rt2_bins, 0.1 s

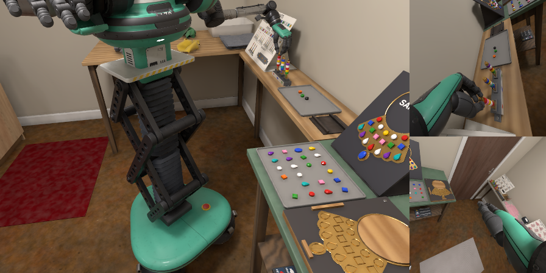R 342 -377 1263, 0 0 -100, 100 0 0, 30, tips 55 104 74, 27 143 97, 5 153 102, -18 145 97, -40 123 85. L 62 727 925, 1 0 -100, -100 9 -1, 6, tips 16 -35 124, 21 -58 126, 4 -53 124, -12 -51 122, -28 -53 109. Base. Camera 799 -507 1334, -62 57 -55, 70 72 -4

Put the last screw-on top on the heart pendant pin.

0 128 128 128 128 128 128 177 128 128 128 128 128 128 128 128 128 128 128 128 128 128 128 128 128 129 127 128 113 255 128 128 128 128 128 128 128 128 128 128 128 128 128 128 128 128 128 128
